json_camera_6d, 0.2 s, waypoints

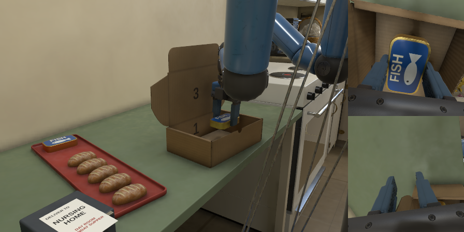R 279 -161 1146, -11 86 49, 69 42 -58, 36. L 171 11 1013, -2 94 33, 70 25 -67, 60. Base. Camera 1172, -2 -95 -30
{"right": {"position": [0.279, -0.161, 1.146], "rotation": [0.712, -0.277, 0.645, 0.693, 0.421, -0.585], "gripper": 0.036}, "left": {"position": [0.171, 0.011, 1.013], "rotation": [0.710, -0.216, 0.670, 0.704, 0.246, -0.667], "gripper": 0.060}, "base": [0.000, 0.000, 0.000]}

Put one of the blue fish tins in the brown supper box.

{"right": {"position": [0.278, -0.161, 1.146], "rotation": [0.712, -0.277, 0.645, 0.693, 0.421, -0.585], "gripper": 0.036}, "left": {"position": [0.157, 0.036, 1.035], "rotation": [0.710, -0.220, 0.669, 0.703, 0.250, -0.665], "gripper": 0.056}, "base": [0.000, 0.000, 0.000]}
